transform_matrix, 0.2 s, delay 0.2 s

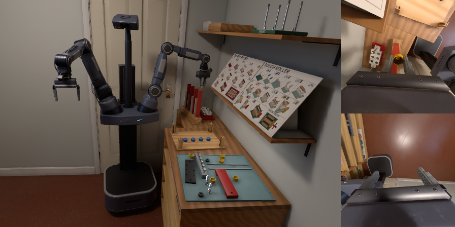R 363 -400 349, 0 0 -100, 0 -100 0, 110. L 117 585 354, 1 0 -100, 9 -100 0, 29. Base. Camera 1682 -181 772, -88 29 -37, 29 96 7
right matrix: 1.000 -0.001 -0.001 0.363 -0.001 -1.000 0.001 -0.400 -0.001 -0.001 -1.000 0.349; gripper: 0.110
left matrix: 0.996 0.086 0.006 0.117 0.086 -0.996 -0.002 0.585 0.005 0.003 -1.000 0.354; gripper: 0.029
base: 0.000 0.000 0.000

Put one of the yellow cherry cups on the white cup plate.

right matrix: 1.000 -0.001 -0.002 0.363 -0.001 -1.000 0.000 -0.399 -0.002 0.000 -1.000 0.349
left matrix: 0.996 0.085 0.000 0.057 0.085 -0.996 0.000 0.680 0.000 0.000 -1.000 0.316; gripper: 0.021
